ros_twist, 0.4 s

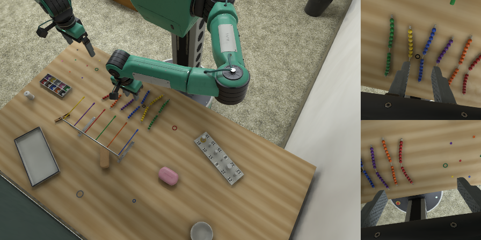R 480 -148 1077, 0 0 -100, 0 -100 0, 110. L 509 107 969, 0 1 -100, 9 -100 -1, 34. Base. Camera 804 536 1794, -34 -22 -91, -54 84 0

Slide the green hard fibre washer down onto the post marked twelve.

right_twist: {linear: {x: -0.001, y: 0.001, z: 0.001}, angular: {x: 0.00, y: 0.00, z: 0.00}}
right_gripper: {position: 0.110}
left_twist: {linear: {x: -0.001, y: 0.001, z: 0.000}, angular: {x: 0.00, y: 0.00, z: 0.00}}
left_gripper: {position: 0.034}
cmd_vel: {linear: {x: 0.002, y: -0.039}, angular: {z: -0.164}}
